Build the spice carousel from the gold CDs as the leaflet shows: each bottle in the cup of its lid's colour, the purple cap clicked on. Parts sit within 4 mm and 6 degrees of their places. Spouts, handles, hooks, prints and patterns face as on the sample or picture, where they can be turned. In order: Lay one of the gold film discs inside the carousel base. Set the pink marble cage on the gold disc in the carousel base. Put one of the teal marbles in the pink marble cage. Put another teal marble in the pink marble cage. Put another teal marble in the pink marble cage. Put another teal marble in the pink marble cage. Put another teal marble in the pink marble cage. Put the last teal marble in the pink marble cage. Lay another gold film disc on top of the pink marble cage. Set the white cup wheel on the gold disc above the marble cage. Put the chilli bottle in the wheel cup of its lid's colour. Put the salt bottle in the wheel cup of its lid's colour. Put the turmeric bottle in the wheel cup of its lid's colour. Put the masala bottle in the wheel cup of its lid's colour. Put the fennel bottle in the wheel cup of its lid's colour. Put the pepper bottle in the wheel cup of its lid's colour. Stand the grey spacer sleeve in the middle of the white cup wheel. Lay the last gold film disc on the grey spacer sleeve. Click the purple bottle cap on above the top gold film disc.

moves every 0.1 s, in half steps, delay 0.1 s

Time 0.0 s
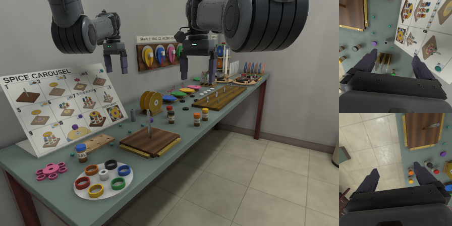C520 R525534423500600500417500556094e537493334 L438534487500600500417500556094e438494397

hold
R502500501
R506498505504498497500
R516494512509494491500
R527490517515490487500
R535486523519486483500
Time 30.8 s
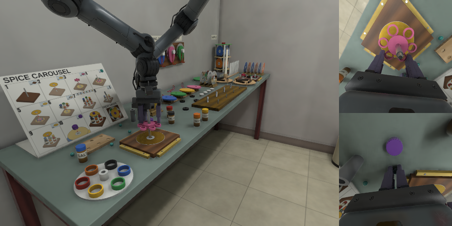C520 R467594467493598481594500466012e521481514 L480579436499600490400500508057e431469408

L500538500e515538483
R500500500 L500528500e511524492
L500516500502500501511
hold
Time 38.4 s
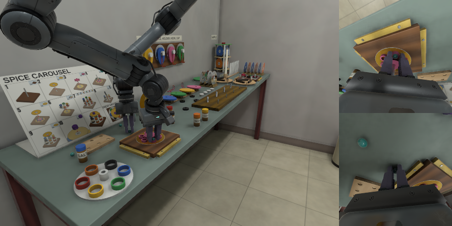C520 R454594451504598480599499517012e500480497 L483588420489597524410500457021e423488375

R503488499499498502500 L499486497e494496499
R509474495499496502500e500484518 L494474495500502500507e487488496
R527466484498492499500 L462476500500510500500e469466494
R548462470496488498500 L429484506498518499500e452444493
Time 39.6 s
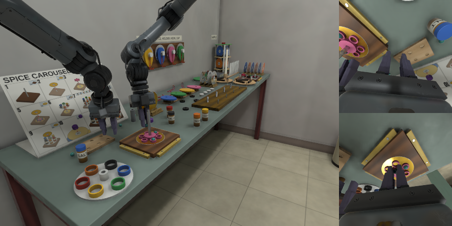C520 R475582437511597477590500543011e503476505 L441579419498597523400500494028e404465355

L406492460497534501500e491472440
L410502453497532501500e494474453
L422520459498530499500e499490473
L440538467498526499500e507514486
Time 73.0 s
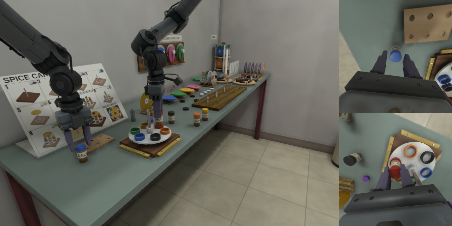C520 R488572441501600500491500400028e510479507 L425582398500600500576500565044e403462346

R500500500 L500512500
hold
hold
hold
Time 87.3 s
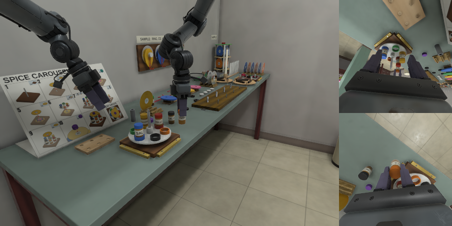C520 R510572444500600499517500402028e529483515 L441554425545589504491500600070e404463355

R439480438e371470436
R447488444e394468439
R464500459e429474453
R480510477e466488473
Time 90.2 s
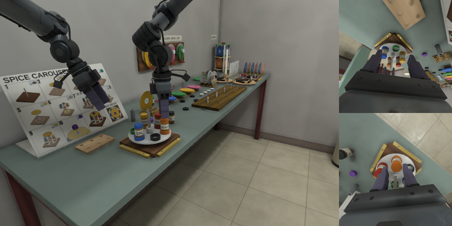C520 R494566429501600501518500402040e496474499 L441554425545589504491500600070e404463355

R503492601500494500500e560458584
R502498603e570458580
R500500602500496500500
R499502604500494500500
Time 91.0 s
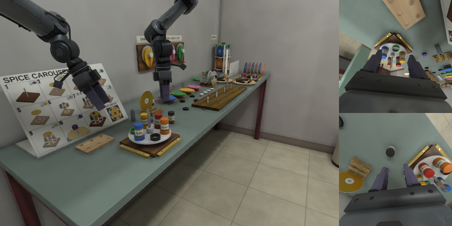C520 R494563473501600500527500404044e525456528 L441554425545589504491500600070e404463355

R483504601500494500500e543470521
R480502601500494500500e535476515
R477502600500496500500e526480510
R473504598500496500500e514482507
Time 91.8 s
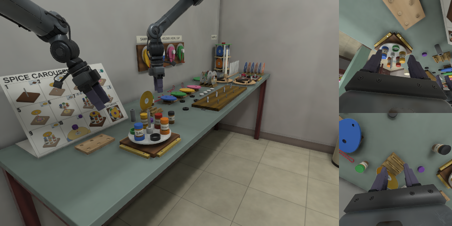C520 R483565518501600500535499406044e536446534 L440554425545589504491500600070e403463355

R460510594500496500500e465502490
R462520593500496500500e456512486
R468534582500494500500e452526479
R474544565500494500500e453536473
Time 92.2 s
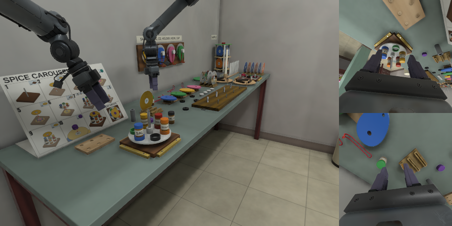C520 R475568539501600500539499408044e528448532 L440554425545589504491500600070e404463355

R484542539502496501500e465534477
R492536516502498501500
R499522506
hold
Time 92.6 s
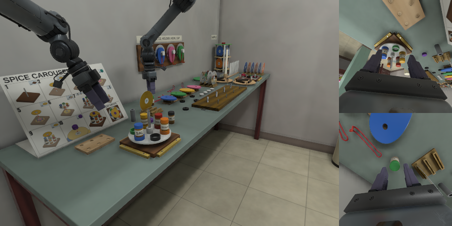C520 R470576548501600499542499409044e520455527 L440554425545589504491500600070e404463355

hold
hold
R501510498
R501522498502498501500
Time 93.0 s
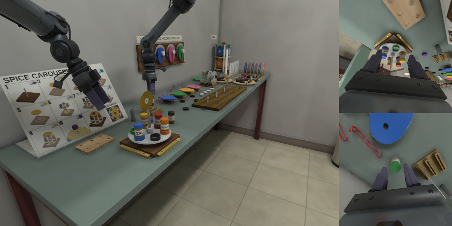C520 R470577548500600500542500409044e520456526 L441554425545589504491500600070e404463355

R501526498
R500526500499500502500
R499524502
R500520500500500500500
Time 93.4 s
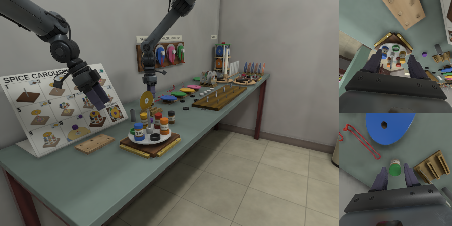C520 R471582548500600500542500409044e518460524 L440554425545589504491500600070e404463355

R500512500
R500504500
hold
R500500500500500500460
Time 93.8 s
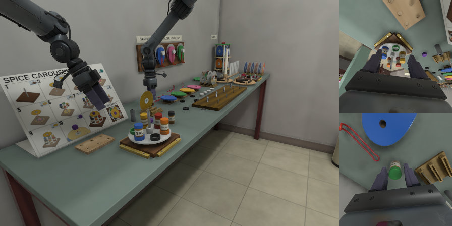C520 R471585548500600500542500409044e517462523 L440554425545589504491500600070e404463355

R500500500500500500460
R500500500500500500460
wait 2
R500500500500500500466
R500496500
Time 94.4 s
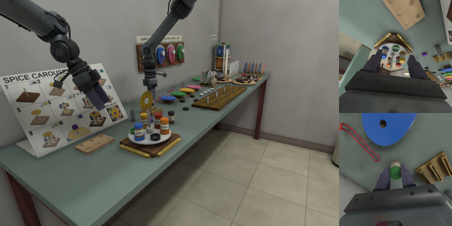C520 R471585548500600500542500409029e517462523 L440554425545589504491500600070e404463355

R498482499
R498462499
R499436497
R495416491e525434532
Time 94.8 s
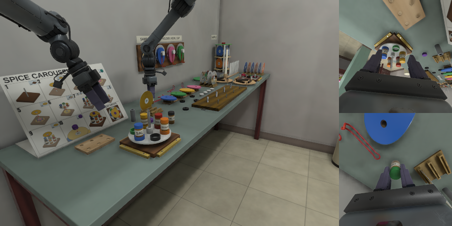C520 R470581548500600500542500409028e519459525 L440554425545589504491500600070e404463355

R488408474
R478414454
R467434434
R461456419
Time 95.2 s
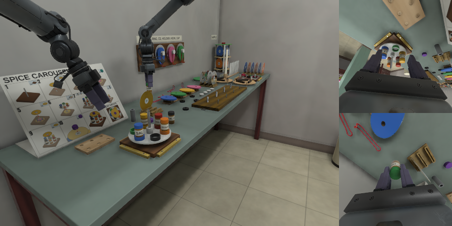C520 R468562542499600500542501409028e524445531 L441554425545589504491500600070e404463355

R455478408e464490487
R455494403e456498481
R456504402
R461510400
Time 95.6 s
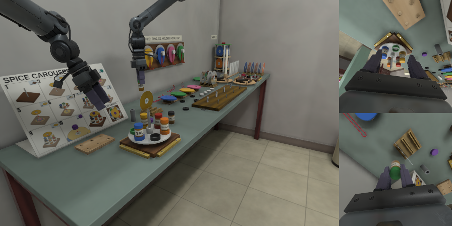C520 R458556523500600500542501409028e518442529 L440554425545589504491500600070e404463355

R468510400
R476510398
R483510397e455512470
R488510395
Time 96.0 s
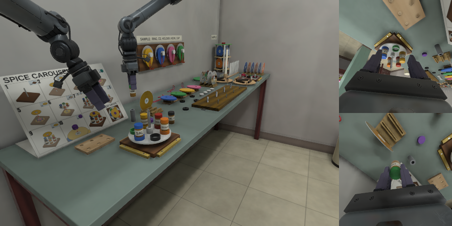C520 R451558501500600500542500409028e508447523 L440554425545589504491500600070e404463355

R495508394
R504510393
R512510395
R519510396498500499500
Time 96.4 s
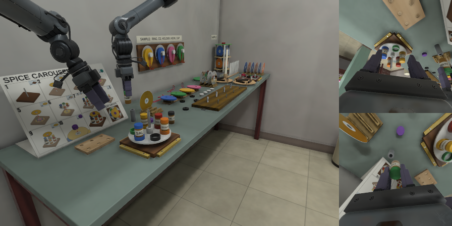C520 R450560477500600500542500409028e499451515 L440554425545589504491500600070e403464355

R526508399e470520461
R530508399
R534510401
R536514402
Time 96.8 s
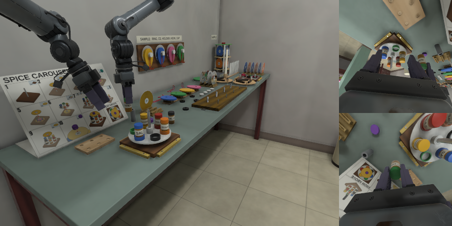C520 R456562454500600500542500409028e493456507 L440554425545589504491500600070e404463355

R533518407
R529522416e473528445
R521524441e481524456
R511522468
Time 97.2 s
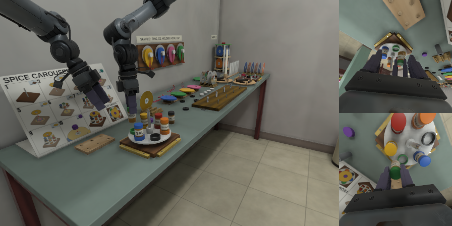C520 R463566434500600500542500409028e487464495 L441554425545589504491500600070e404463355

R505514489
hold
hold
hold
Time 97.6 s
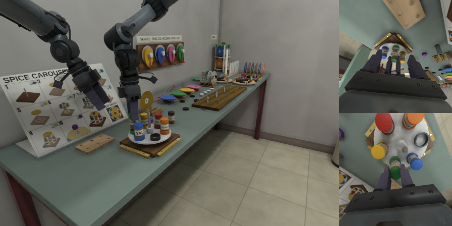C520 R465569429500600500542500409028e486467492 L440554425545589504491500600070e403463355

R501504503501502498500
R505510504
R504514502503500499500
R501514503
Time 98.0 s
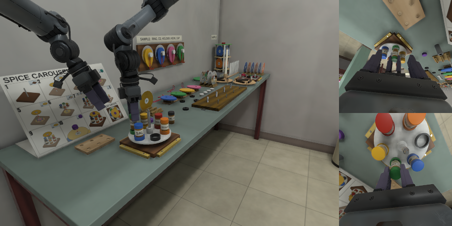C520 R465571430501600500542500409028e487467491 L440554425545589504491500600070e404463355

R500510500
hold
hold
hold
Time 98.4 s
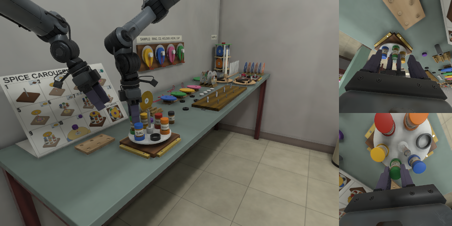C520 R465572430501600501542500409028e487468491 L441554425545589504491500600070e404463355

R500508500
R500514500500500500512
R500512500
hold
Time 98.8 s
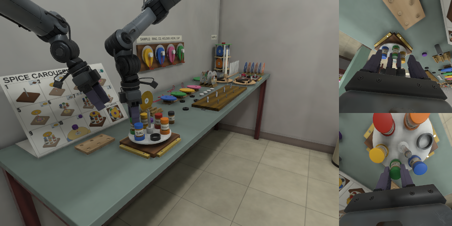C520 R465574430501600501542500409029e487469490 L441554425545589504491500600070e404463355

hold
R500496500 L500498500500498500466
R500482500 L501490503500496500500
R500468500 L501484507499490502500
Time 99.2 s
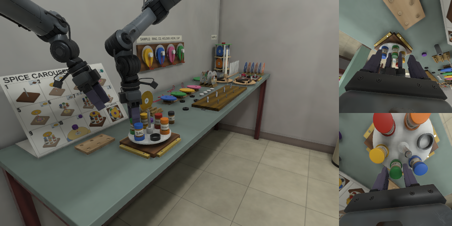C520 R465574430501600501542500409040e487469490 L441554425545589504490500600070e403463355

R504456506 L504488524497480505500
R514452518500500500504 L509498542497470507500
R536466546e521470554 L517514568495466506500
R553484570e541474573 L519528586495466506500
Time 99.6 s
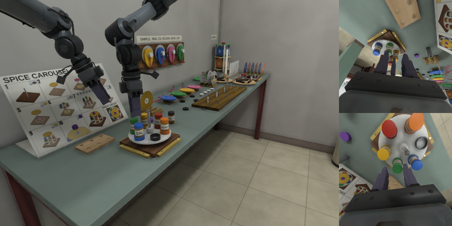C520 R467564433501600501542500409040e487465494 L442553431540591510473502596036e404464356

R564496584e559482581 L520536598497470505500
R567502583498500499500e570486580 L521540596497472505500
R566506580e575484576 L520542594497468507500
R565510582e580484569 L520542594496464509500
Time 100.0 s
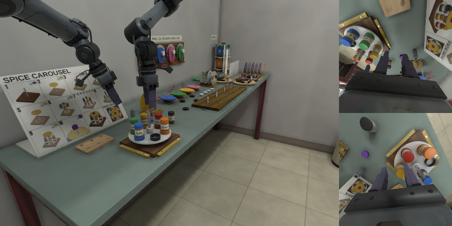C520 R481564451501600500542500409044e499461511 L446561453533593515451503587036e410470372

R565516582e588488562 L519542591496462509500
R562522578e590490554 L518540588498464510500
R556536569499500502500 L517538586498466510500
R546548557e585516527 L515536580497468507500
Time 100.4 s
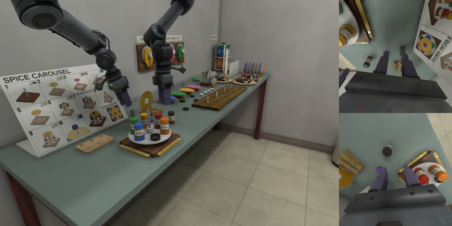C520 R495568468501600500542500409044e518458525 L450570473522595520429502570036e421476389

R529546536e559526510 L512528559497476505500
R513536515e527522499 L507518537498484504500
R499520502 L499508515499492502500
hold
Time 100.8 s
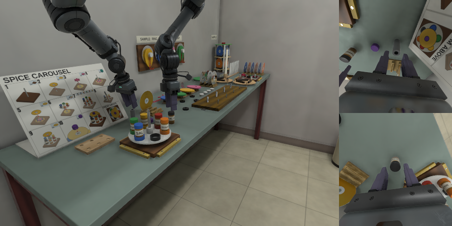C520 R501577475500600500542500409044e531462528 L452576484516597521418501558036e433478402

hold
hold
R500510500 L500500500
R500522500
R500526500
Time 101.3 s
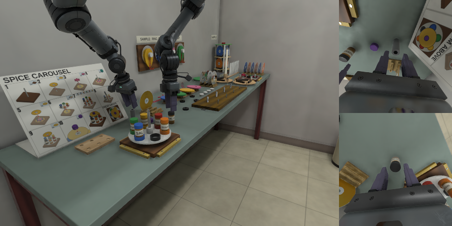C520 R501578475500600500542500409044e531463528 L452575485515596521418500557036e433478403

R500526500500498500500
R500524500
R500522500
R500512500
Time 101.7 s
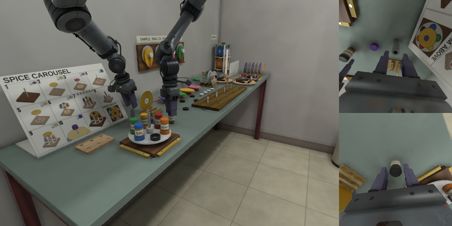C520 R501584475500600500543500410044e530466526 L452575485515596521418500557036e434478403

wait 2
R500500500500500500460
R500500500500500500460
R500500500500500500460
hold
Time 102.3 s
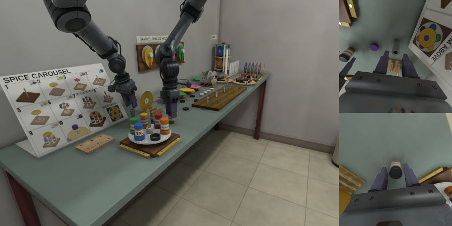C520 R501585475500600500543500410044e530467526 L452575485515596521418500557036e433478403

hold
R500500500500500500468
hold
hold
R500492500
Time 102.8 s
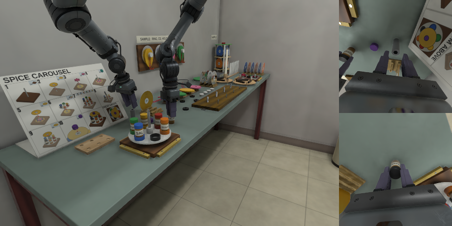C520 R501585475500600500543500410028e530467526 L452575485515596521418500557036e433478403

R500476500
R498454499
R497430496e499462515
R496416485e490458513
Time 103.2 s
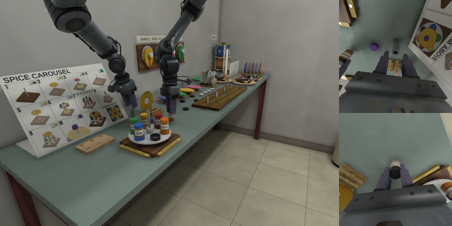C520 R501580475500600500543500410028e531464527 L452575485515596521418500557036e433478403

R493410472e477460507
R488418455
R484432437
R479448419
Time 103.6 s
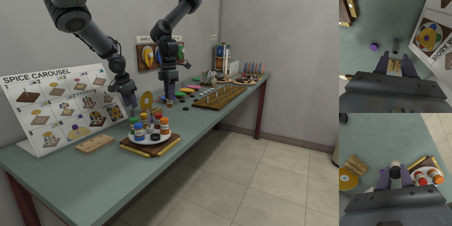C520 R499561469500600500543500410028e526456529 L452575485515596521418500557036e434478403

R477464409
R477480405e395512432
R476490402500502500500e387498417
R475498404e399502410
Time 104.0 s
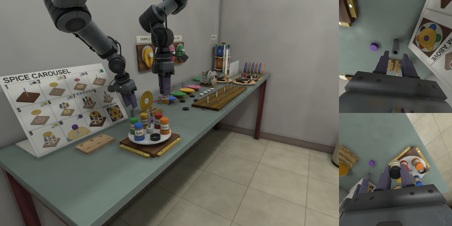C520 R494552450500600500543500410028e506457518 L452576485515596521418500557036e434478403

R478502403e410500404
R477514405e423502401
R477528409e445518407
R482546425
